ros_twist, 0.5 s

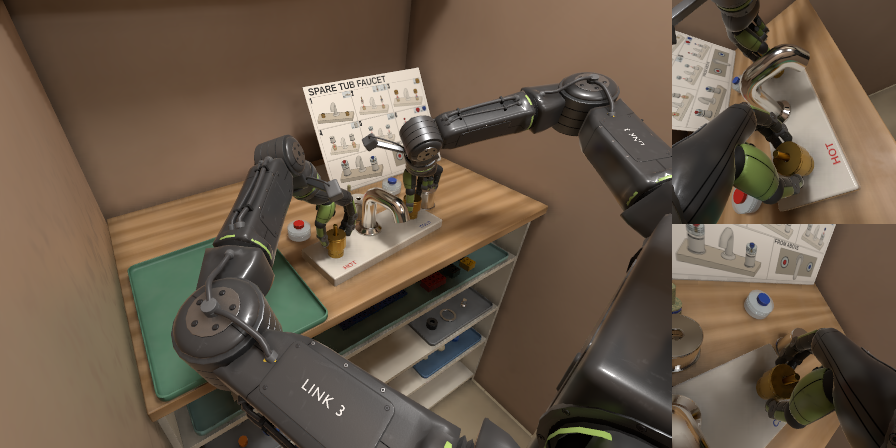R 514 -270 67, 0 0 -100, 44 -90 0, 41, tips 15 18 124, 24 74 125, 7 75 125, -10 43 56, -22 41 51. L 538 -41 74, -1 0 -100, -4 100 0, 41, tips 15 -18 125, 24 -75 125, 6 -74 125, -10 -42 56, -22 -42 51. Base. Camera 111 354 505, 60 -56 -57, -69 -72 -1

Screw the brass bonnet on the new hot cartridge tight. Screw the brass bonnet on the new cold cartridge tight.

right_twist: {linear: {x: 0.000, y: -0.001, z: -0.001}, angular: {x: 0.01, y: 0.01, z: 1.62}}
right_gripper: {position: 0.055}
right_thumb: {thumb_x: 0.000, thumb_y: -0.010, thumb_z: 0.000}
right_index: {index_x: -0.002, index_y: 0.011, index_z: 0.000}
right_middle: {middle_x: 0.000, middle_y: 0.010, middle_z: 0.000}
right_ring: {ring_x: 0.000, ring_y: -0.007, ring_z: 0.015}
right_little: {little_x: 0.001, little_y: -0.003, little_z: 0.013}
left_twist: {linear: {x: 0.000, y: 0.003, z: -0.003}, angular: {x: 0.03, y: -0.02, z: 1.65}}
left_gripper: {position: 0.055}
left_thumb: {thumb_x: -0.002, thumb_y: 0.009, thumb_z: 0.000}
left_index: {index_x: 0.000, index_y: -0.010, index_z: 0.000}
left_middle: {middle_x: 0.000, middle_y: -0.011, middle_z: 0.000}
left_ring: {ring_x: 0.000, ring_y: 0.003, ring_z: 0.015}
left_little: {little_x: 0.001, little_y: 0.006, little_z: 0.015}
cmd_vel: {linear: {x: 0.000, y: 0.000}, angular: {z: 0.000}}
